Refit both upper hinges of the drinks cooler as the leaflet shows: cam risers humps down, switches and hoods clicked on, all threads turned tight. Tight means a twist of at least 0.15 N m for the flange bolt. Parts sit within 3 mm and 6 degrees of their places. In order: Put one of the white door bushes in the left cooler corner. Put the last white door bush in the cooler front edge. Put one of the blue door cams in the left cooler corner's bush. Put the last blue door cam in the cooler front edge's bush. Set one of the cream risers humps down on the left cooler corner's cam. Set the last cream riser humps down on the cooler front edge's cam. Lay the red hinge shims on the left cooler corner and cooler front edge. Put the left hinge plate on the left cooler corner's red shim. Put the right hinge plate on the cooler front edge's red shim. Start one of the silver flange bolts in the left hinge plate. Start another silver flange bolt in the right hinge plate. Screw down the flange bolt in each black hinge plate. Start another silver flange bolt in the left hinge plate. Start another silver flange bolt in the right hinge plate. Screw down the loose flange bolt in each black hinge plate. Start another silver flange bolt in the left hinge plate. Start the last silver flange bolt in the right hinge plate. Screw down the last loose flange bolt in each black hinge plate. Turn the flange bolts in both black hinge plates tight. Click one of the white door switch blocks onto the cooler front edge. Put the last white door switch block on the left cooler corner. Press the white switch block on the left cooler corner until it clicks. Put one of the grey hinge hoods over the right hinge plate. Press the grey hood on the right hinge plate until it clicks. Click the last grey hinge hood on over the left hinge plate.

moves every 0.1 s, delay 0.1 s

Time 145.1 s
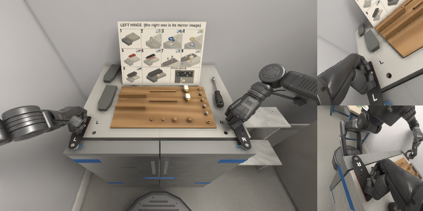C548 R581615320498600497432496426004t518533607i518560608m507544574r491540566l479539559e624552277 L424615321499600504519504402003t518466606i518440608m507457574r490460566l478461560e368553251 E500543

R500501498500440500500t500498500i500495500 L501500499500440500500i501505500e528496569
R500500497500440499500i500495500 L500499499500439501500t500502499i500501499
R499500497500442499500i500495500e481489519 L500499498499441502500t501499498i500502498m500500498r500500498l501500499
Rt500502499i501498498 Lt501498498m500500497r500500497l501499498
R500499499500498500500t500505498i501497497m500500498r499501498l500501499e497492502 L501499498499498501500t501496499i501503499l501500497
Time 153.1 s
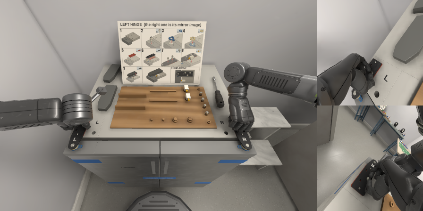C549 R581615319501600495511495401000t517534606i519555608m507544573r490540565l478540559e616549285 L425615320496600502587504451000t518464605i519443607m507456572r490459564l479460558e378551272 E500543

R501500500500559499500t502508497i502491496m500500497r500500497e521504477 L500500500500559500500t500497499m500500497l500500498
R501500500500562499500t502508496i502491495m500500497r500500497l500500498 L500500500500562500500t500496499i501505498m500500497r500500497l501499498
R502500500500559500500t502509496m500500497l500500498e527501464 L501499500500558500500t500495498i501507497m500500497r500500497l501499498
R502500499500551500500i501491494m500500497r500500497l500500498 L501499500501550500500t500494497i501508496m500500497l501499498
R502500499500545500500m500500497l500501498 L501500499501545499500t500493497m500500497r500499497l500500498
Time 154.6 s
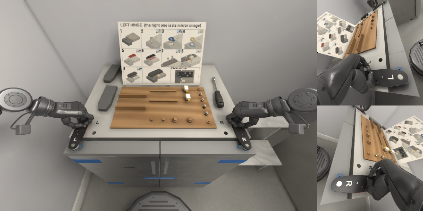C549 R583615321497600501419497559000t516535606i520555608m507545562r490542556l478541551e639553240 L426615321504600501405504468000t518464606i518444608m507455563r490457556l478459551e368551250 E500543

R501501496500536501500 L502499499500537500500t500493497i502509495
R501501495500536500500 L502499499501537500500t500494497i502508495
R501501495500537500500 L502499499501537500500t500493497i502509495
R500501495501537500500 L502500498500536500500t500491496i501509494e516497533
R500501495501539500500 L501500498500538501500
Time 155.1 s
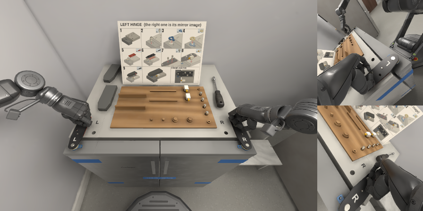C549 R583615321498600503469497595000t517536606i520556608m507545562r490542556l478541551e640553236 L426615321505600499405505531000t518465606i519444608m507455563r490457556l478459551e374551266 E500543

R500501496500543500500e497496526 L501499498500543501500i502509494
R500501496500547500500e493497538 L501500498500547501500
R499501496500553500500 L501500498500552500500
R499501496500559500500 L501500498500559500500e528496533
R499501496500563500500e469496572 L501500498500563501500
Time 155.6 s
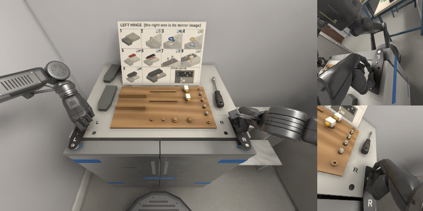C548 R583616320501600503538497592000t517536606i520556608m507545562r490542556l478541551e637553250 L426615321503600496447505585000t517465606i521445608m507455563r490457556l478459551e383550279 E500543

R499500496500562499500t503507497r500501499 L500500498501562501500
R498500497500545498500 L500499498500545501500
R498500497500521499500 L501499499500521501500
R499500498
hold
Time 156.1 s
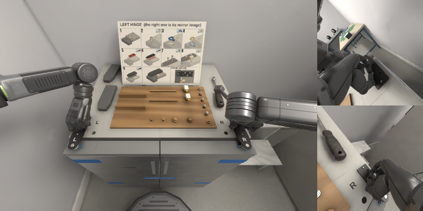C549 R583615319504600502594496534000t518535606i520555608m507545562r490543556l478541551e625553274 L426615320499600495527505596000t518464606i521445608m507455563r490457556l478459551e391549288 E500543

hold
R499499499t501505498i501493497 L501499499t501494497i500506496
R499498499500496500500t500501500i500499500 L501498499501496500500t500499500i500501500
R500498499500477500500t500499500i500501500 L501497499501477500500t500501500i500499500e494497494
R500499500501455501500t500498500i500502500 L501498500501455500500t500502500i500498500
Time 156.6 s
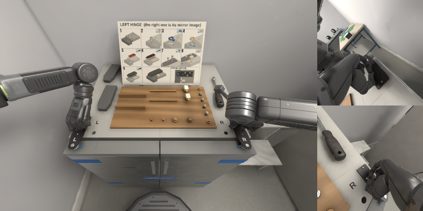C549 R583615319504600501589496545000t518535606i520555609m507545562r490543556l478541551e627552272 L426615320500600495517505598000t518465607i521445608m507455563r490457556l478459551e391548287 E500543

R500499500501443501500t500497500i500503500 L500498501501442501500t500503500i500497500
R500499499501440501500t500496500i500503500 L499499501500440500500t500505500i500494500m500501502r500501502l500501501e476505474
R499498500501442500500i499504500 L498499501500443500500t500503500i499495500m500501505r500503503l500501503
R499498500501446500500t500499500i499504500 L498499501500447500500t500501500i498496500m500502507r500502506
R499498501501452501500m500500501r500500501 L499500500500452500500m500501507r500500504l501501506e476502465
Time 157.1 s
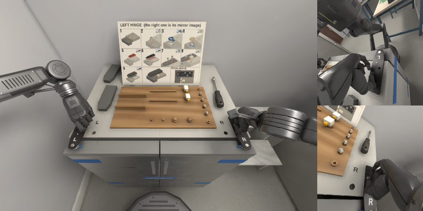C548 R583615320501600503514497599007t518531606i519561609m507545562r490543556l478541551e638553243 L426615321503600497428505569007t518469607i520438608m507457567r490460559l478460553e379551275 E500543

R500498501501457501500i499502499m500499505r500499502l500499504 L499499501501457500500i498499500m499500506r500500503
R499498501501460501500m500498507r500498506l500499503 L499499500501461500500i499500500r500500502l500500503
R499498501500462501500t499500500m500499509r500499504l501498506 L499499500501463500500m500499503r500500502l500500502
R500499501500463501500l501499504 L499499500500463500500r500500502
R500499501501463501500m499501504r500498503l500500503 L499499500500463500500r500500502e487499466
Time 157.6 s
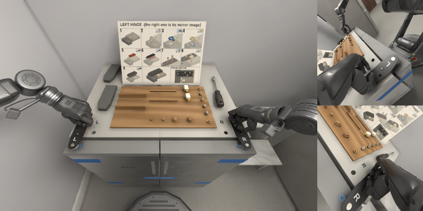C549 R583615320498600502447497585006t518531606i518562608m507543572r490541561l479539557e640553236 L426615321504600500400504506007t518469607i518437608m506457574r490459564l478460558e370551258 E500543

R499499500501463501500r500498503l500500502 L499499500500463499500r500500502l501500501
R499499500500461500500m500500502r500499503 L499500500501461500500
R498499500500458500500m500500501r500500502e496494529 L499500499500459500500r500500501
R498499500500457501500l501500501 L499499499500459500500
R498498500501459501500r500501502 L499499499500460500500
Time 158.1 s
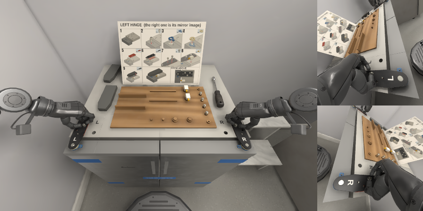C549 R582615321496600500405496533007t517531606i518563608m506543574r490539565l478539559e638552247 L425615321503600502419504442007t518469607i518438608m507456574r490459566l479460559e366552242 E500543

R498499499500462501500 L500499499500462500500
R499500499500463500500 L500499499500463500500
R499500500500463500500 L499500499500463500500
R499501499500462500500e484498536 L499500500500462500500
R499500499500462500500t500501500i500499500 L499500500500462500500t500498500i500502500
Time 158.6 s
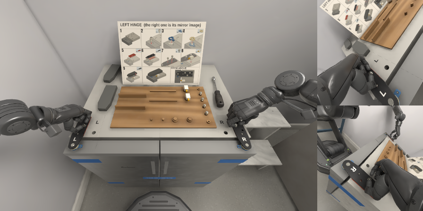C549 R582615320496600498405495468007t517531606i518563608m506543574r490540566l479540559e632552263 L425615321501600503470503405007t518469607i518438608m507456574r490459566l479460559e365553238 E500543

R499500499500458499500t500505500i500495500 L499500500501457501500t500495500i501505500
R499501499500453499500e477497536 L499501500501451501500
R499501499500447500500i500495500 L500500500501446500500i501505500
R499500498500443500500t500499499i500495500 L500500499500443500500i499500500
R499500497500441500500i501495500e476496528 L500500498499440500500t500503499i500501499
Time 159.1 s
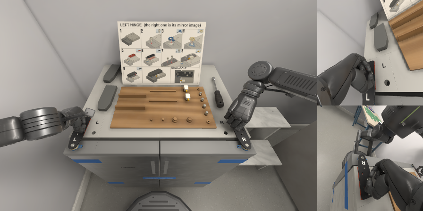C549 R582616320498600496452496412002t518534607i518558608m506543574r490540566l479540559e623551277 L425615321499600504543504410000t518464607i519443608m507456574r490459566l479460559e368553252 E500543

R499500497500440499500t500498500i501495500 L500499498499439501500t500499498i500503498m500500499r500500499l500500499
R500499498500457499500t500499500i500499500 L500499498499456502500i501505498m500500497r500500498l500500498
R500499499500488499500t500504499i500497498m500500499r500500499l500500499 L501499498499488501500t500497498r500500497l500500497
R501499500500522500500m500500497r500500497l500500498e505501495 L500499498499520500500t501496498i501505498m500500497r500500497
R500499500501546500500t500505498i501496497 L500499499500542500500t501495498i501506497m500500497r500500497l500500498
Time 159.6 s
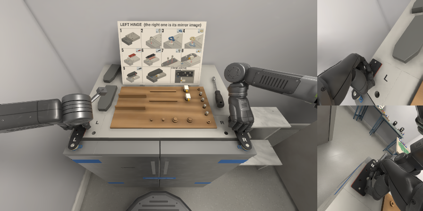C549 R581616319501600495512495401001t518533606i519555608m506543573r490540566l479540559e616549286 L425615320496600502587504451000t518465605i519443608m507456572r490459563l479460557e379554274 E500543

R501499500500560500500i501496498m500500497r500500497l500500497e521503477 L500500499500553500500t500495498i501507497m500500497r500500497l501499498
R501500500500564500500t501504498i501495498m500500497r500501498 L501500500500555500500t500494497i501508496m500500497l501499498
R502500500500563500500t502505498r500501498l500501498 L501499500500554500500m500500497r500499497l501499498
R502500500500559500500i501494497m500500497r500501498l500501498e529503456 L501499499500552500500t500493497i501509495m500500497l500500498
R503500499500556500500t502506497r500501497 L501500499500550499500t501492497i502510495m500500497r500499498l500500498
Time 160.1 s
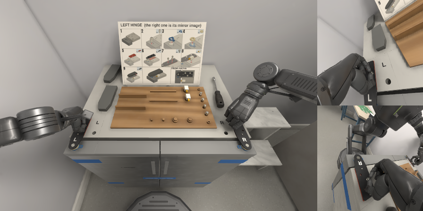C549 R581615320498600497417496445000t517534606i519554608m506544569r490541561l478540555e628552270 L425615321499600503509503400000t518464606i518444608m507456567r490459559l479459554e367554245 E500543

R503500499500550501500t502507497i501493496m500501498l501500498 L501500499500544499500t500492496m500500497r500499498l500500498
R503500498500545501500 L502500499500539499500
R503501498500543500500t502508496i502491495m500501498r500501498l500501498 L502500499500537499500
R502501497500542500500 L501500499500536499500i502510494m500499499r500499499l500499499
R502501497501542500500t502509495i502490494m500500497r499501498 L501500499500536499500
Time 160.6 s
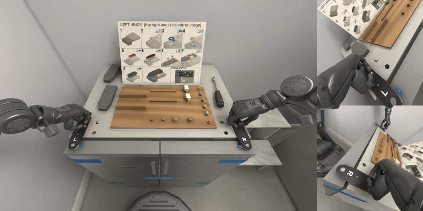C549 R582615321496600500402497520000t517535606i520555609m506545566r490542558l478541552e637552250 L425615321502600503443503418000t518464606i519444608m507456564r490458557l478459552e365553238 E500543

R502501496501541500500 L501500499500536500500
R502501496500540500500 L502499499500534499500
R502501496500538500500 L502499499500533499500
R502501496500537500500 L502499499500532499500e505497524
R501501495500537500500r500500499l500500499 L502499499501533500500t500495498i501507496m500500499r499499499
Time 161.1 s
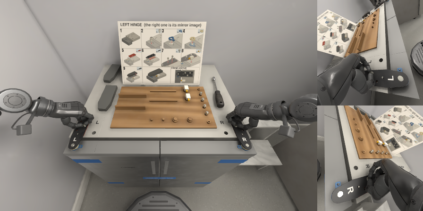C549 R583615321498600502436497577000t517535606i521555609m506545563r489543557l478542552e640553237 L426615321504600501407504463000t518464606i519444608m507455563r490457556l478458551e367553247 E500543

R501501495500537501500 L502499499501533500500t500494497i501508495
R500501495500537501500 L502499499500532500500t500495498i501507496
R500501495500538500500 L501499499500533500500t501493497i502508496
R500501495500541500500e499497519 L501499498500535500500t501492496i502508495
R500500495500545500500e495497531 L501499498500539500500t501490495i502509494e516499535
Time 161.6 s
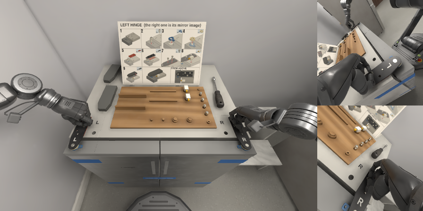C549 R583616321499600503489497599000t517536606i521555609m506545563r490543556l478542551e640554237 L426615321504600500401505514000t518465607i519445608m507455562r489457556l478458551e370553258 E500543

R500500495500549500500t503508496m500501499e490499544 L501500498500535500500t500493496i501507495
R499501495500556500500 L501499499500521500500t500492496
R499501495500562500500e474499570 Lt499490495i500509494
R498501496500564499500e467499571
R498500496500555498500e468501557 Lt500491495i502508495
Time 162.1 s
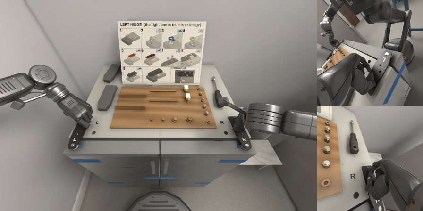C549 R583615320502600503580497559000t518536606i522555608m506546563r490543556l478542551e630552267 L426615321504600498414505551001t518466607i519445608m507455562r489457556l478458551e376553269 E500543

R498500497500532498500 Lt499493497i501506497
R499500497500512500500 Lt499495497i501505497
Lt499494497
Lt500493496i501506496
Rt503507496 Lt500493497
R499500498t501503499i499496498 Lt500497499i501502499
R499499498500498500500t500499500i500501500 L501498499500499500500t500501500i500499500
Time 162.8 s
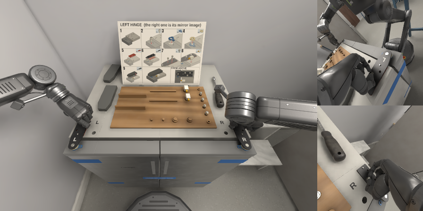C549 R583615319504600502594496534000t518535606i522555609m506546563r490543556l478542551e625553274 L426615321504600498414505550001t518466607i519445608m507455562r489457556l478458551e376553269 E500543

R500498499500482499500 L500497500500484500500
R501498499500460499500t500497500i501502500 L499497500500465499500t500502500i499498500
R501498499501445499500t500497500i500503500m500500501 L498498499500452499500t500504500i499494500m500500502r500501501l500501501
R500498499501442500500t500496500i499507499m500499505r500498504l500500503 L499498498500449499500t500502500i499494500m500501506r500500503
R500498500501444500500t500498500i498505499m500498507r500499504l501498505 L500499499500451499500m500501509r500501505l501502505
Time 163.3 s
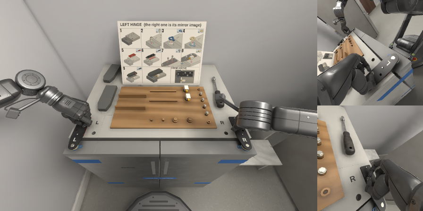C549 R583615319504600503569495572003t518533606i522558609m506546563r490543556l478542551e632553262 L426615321505600499401505513005t518468607i518442608m507455562r489457556l478458551e371553259 E500543

R500499501501446501500i497503499m500498507r501497504l501499503 L499500500500453500500m500502508r501503505l501501504
R500499501501450501500m500499507r500499505l501498505 L499500500500458500500m499500506r500502506l501502504
R500499501501456501500i498500500r500499505 L499499499501462500500r500500503l501501503
R500499501501460501500r500501503l501499504 L500499499500465500500r500499503
R500498502500463501500r500500502 L500499499500467500500m500500501r500500502l500500502
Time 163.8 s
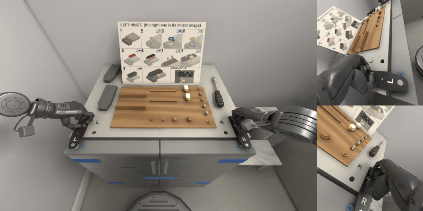C548 R583615320499600505481495598006t518531606i518562608m506543573r490540564l478539558e640554235 L425615322504600504424505435007t518469607i518437608m506457573r490459564l479461557e365554239 E500543

R500498502500464501500 L500500500500469500500
R500499502501464501500m500500501r500500501 L499500500500469500500l500500501
R500500501501464501500 L499499500500471500500r500501501l500500501
R499499501500461501500 L499499501501481500500
R498499500500459500500e497496527
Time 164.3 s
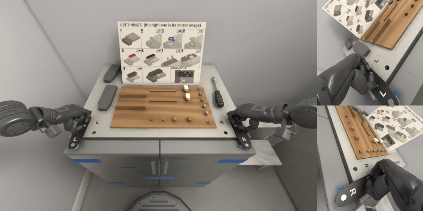C548 R583615321496600504432495573006t518531606i518563608m506543574r490540566l479539560e640553236 L425615321502600505462505407007t518469607i518437608m506457574r490459565l478461559e365554237 E500543

R497499500500455500500
R498499500500449500500
R497499500500444501500e485497550
R498499500500441501500
R498499499500441500500e476497553
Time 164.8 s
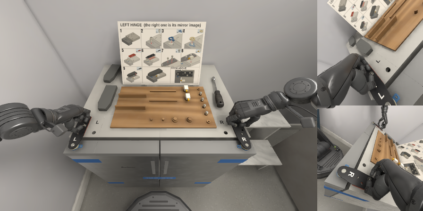C548 R582615320494600499401494490006t518531606i518563608m506543574r490540566l479539560e633552260 L425615321501600506469506405007t518469607i518437608m506457574r490460566l478461559e365554238 E500543

R498500498500441500500
R499500498500450500500
R500499499500471499500
R501500499500489499500
R501499499
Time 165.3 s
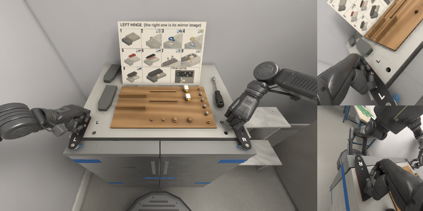C549 R581615320496600495435494424006t518531606i518563608m506543574r490540566l479539560e625552275 L425615321501600506468506405007t518469607i518437608m506457574r490460566l478461559e365554237 E500543

hold
hold
hold
hold
R500500500e499496501
hold
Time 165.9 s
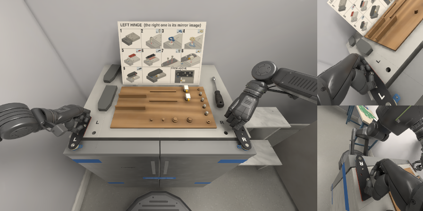C549 R581615320496600495436494424006t518531606i518563608m506543574r490540566l479539560e625552276 L425615321501600506468506405007t518469607i518437608m506457574r490460566l478461559e365554237 E500543

hold
hold
R501501500 L500501500500501499500
R500502500500499500500t499503500i500497500 L499502500t499497500i500503500
R500502500t500505500i501495500 Lt500495500i501505500
Ri501495500 L499500500500501500500i501505500
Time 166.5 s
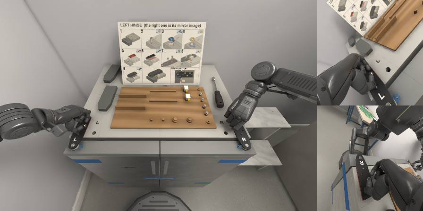C548 R581616320497600495436494423005t517532606i518561608m506543574r490540566l479539560e624551276 L425616322502600506468506406005t518468607i518438608m506457574r490460566l478461559e365554237 E500543

Rt500503500i501495500 Lt500497500i501505500
Rt500497500i500495500 Lt500503500i501505500
Ri500495500 Li500505500
Rt501502498i501496497m500500499 Lt500498498i500504498
Ri501497497m500500498r500500499l500500499 Li500503497m500500499r500500499l501499499
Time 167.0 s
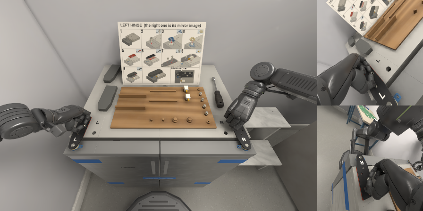C548 R581616320497600495436494423002t517532606i519555609m506543574r490540566l479539560e624552276 L425616322502600506467506406002t518468607i519445609m506457574r490460566l478461559e365554237 E500543

Rt501505498i501497497r500500498l500500498 Lt500495498i501504497m500500498r500499498
Rt500504499i500496498m500500498 Ll501499498
Li501505498m500500498r500499498
Rt500505498i501494497m500500498r500501499l500501499 Lt500495498r500500498
Rt500506497i501493497r500501499l500501499 Li501506497m500500498l500500499
Lt500494497i501507496r500500498l500500499
Rt501507497i502492496m500500499r500500499l500500499 Lt501494497
Rt501508496 Lt501493497i502508496
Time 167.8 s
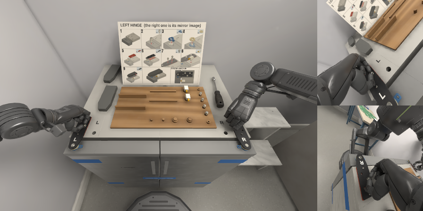C548 R581616320497600495436494423000t518534606i519555608m507543571r490541563l479540557e624551276 L425616322502600506467506406000t518465606i519444608m506457570r490459563l479460557e365554237 E500543

Li502509495
Rt500509495i501490494m500500499r500500499 Lt501492496l500500499
hold
Rt500511495i501489494l501500499 Lt500491495i501510494m500499499
Lt501490495i502511494r500500499
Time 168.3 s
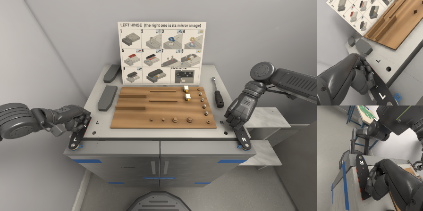C548 R581616320497600495436494423000t517534606i519555608m507543569r490541562l478540556e624551276 L425616322502600506467506406000t518465606i519444608m506457570r490459562l479460556e365554237 E500543

Rt501512494i502488493m500500499r500501499
Lt502489494i503512493m500500499
Rt501513493i501487492
R501500499500503500500 L500500499500503500500t502487493i503513492r500499499l500500499
R501500499500508500500t502514492i501487491m500501499r500500499l500501499 L500500499500509500500
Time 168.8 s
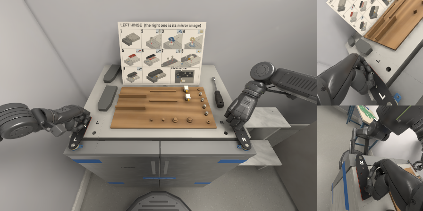C548 R581616320497600495435494424000t517535606i521555608m507543568r490541561l479540555e624551276 L425616322503600505465506406000t518465606i519444608m506456568r490459561l478460555e365554237 E500543

R501500499500512501500 L501500499500514500500t502486493i503514491m500500499
R501500500500514501500t503515491i501486490 L501500499500516500500
R501500500500516500500 L501500499500517500500t501486492i503515490
R501500500500516500500t505517490i503484489m500500499r499500499l500500499 L501500499500517500500
R501500500500515500500 L501500499500517500500t501485491i504516489m500500499r500500499l500499499
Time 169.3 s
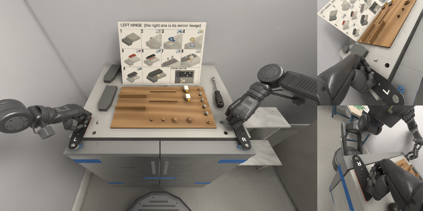C548 R582616320496600496421494440000t516535606i520555608m507544567r490541560l479541554e627552272 L425616322504600505445506417000t519464606i519444608m506456567r490458560l478460554e365554237 E500543

R501500500500515500500 L501500499500517500500i503517488
R501500500501515500500t505518489i503483488 L501500499500517500500t500484490
R501500500501516500500 L501500499500517500500
R501500500500516500500t506519488i504482487m500500499r500501499e507497487 L502500499500517500500t500483489i504518487
R501500500500515500500 L502500499501517500500
